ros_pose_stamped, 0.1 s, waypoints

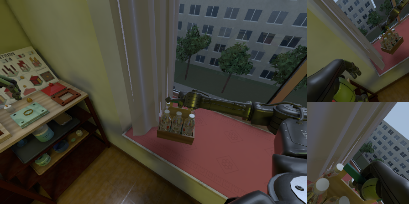R 567 -366 895, 20 -8 -98, 90 -38 21, 0, tips 14 49 121, 21 54 125, 4 50 123, -11 44 119, -27 52 109. L 503 281 1178, 8 -9 -99, -62 78 -12, 49, tips 15 -15 124, 24 -79 126, 6 -79 125, -10 -40 66, -22 -39 59. Base. Camera 102 -29 1432, 69 -25 -68, -34 -94 0
right_pose: {position: {x: 0.5666, y: -0.3658, z: 0.8945}, orientation: {x: 0.828, y: 0.551, z: 0.062, w: 0.087}}
right_gripper: {position: 0.0000}
right_thumb: {thumb_x: 0.0142, thumb_y: 0.0493, thumb_z: 0.1209}
right_index: {index_x: 0.0209, index_y: 0.0536, index_z: 0.1251}
right_middle: {middle_x: 0.0039, middle_y: 0.0498, middle_z: 0.1232}
right_ring: {ring_x: -0.0110, ring_y: 0.0441, ring_z: 0.1191}
right_little: {little_x: -0.0273, little_y: 0.0517, little_z: 0.1090}
left_pose: {position: {x: 0.5032, y: 0.2809, z: 1.1779}, orientation: {x: -0.328, y: 0.943, z: -0.058, w: 0.023}}
left_gripper: {position: 0.0486}
left_thumb: {thumb_x: 0.0151, thumb_y: -0.0151, thumb_z: 0.1244}
left_index: {index_x: 0.0242, index_y: -0.0786, index_z: 0.1258}
left_middle: {middle_x: 0.0063, middle_y: -0.0788, middle_z: 0.1253}
left_ring: {ring_x: -0.0099, ring_y: -0.0403, ring_z: 0.0661}
left_little: {little_x: -0.0215, little_y: -0.0392, little_z: 0.0595}
base: {forward: 0.0000, left: 0.0000, turn_left: 0.000}

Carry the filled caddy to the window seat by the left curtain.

right_pose: {position: {x: 0.5812, y: -0.3882, z: 0.8255}, orientation: {x: 0.879, y: 0.464, z: 0.054, w: 0.098}}
right_thumb: {thumb_x: 0.0207, thumb_y: 0.0795, thumb_z: 0.1008}
right_index: {index_x: 0.0196, index_y: 0.0319, index_z: 0.1145}
right_middle: {middle_x: 0.0049, middle_y: 0.0432, middle_z: 0.1197}
right_ring: {ring_x: -0.0110, ring_y: 0.0436, ring_z: 0.1188}
right_little: {little_x: -0.0260, little_y: 0.0506, little_z: 0.1079}
left_pose: {position: {x: 0.5030, y: 0.2812, z: 1.1782}, orientation: {x: -0.327, y: 0.943, z: -0.058, w: 0.024}}
left_thumb: {thumb_x: 0.0154, thumb_y: -0.0153, thumb_z: 0.1244}
left_index: {index_x: 0.0235, index_y: -0.0794, index_z: 0.1257}
left_ring: {ring_x: -0.0100, ring_y: -0.0408, ring_z: 0.0647}
left_little: {little_x: -0.0213, little_y: -0.0394, little_z: 0.0594}
base: {forward: -0.0002, left: 0.0002, turn_left: 0.000}
